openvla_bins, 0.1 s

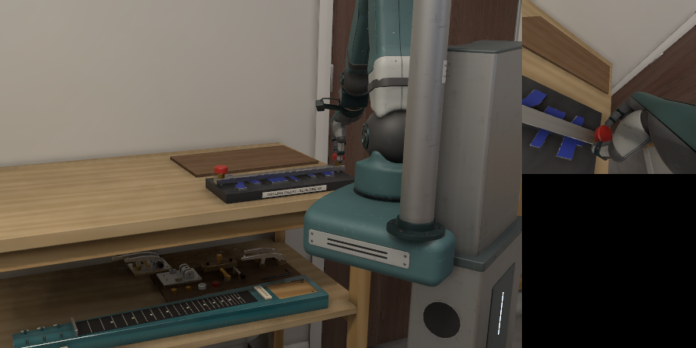R 198 -50 1661, -1 96 27, -6 -27 96, 21, tips 17 21 125, 15 69 125, 6 44 70. Base. Camera 454, 1 -97 -26

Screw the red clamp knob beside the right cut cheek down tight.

128 128 128 128 128 128 45 123 131 128 133 125 128 128 128 128 128 128 128
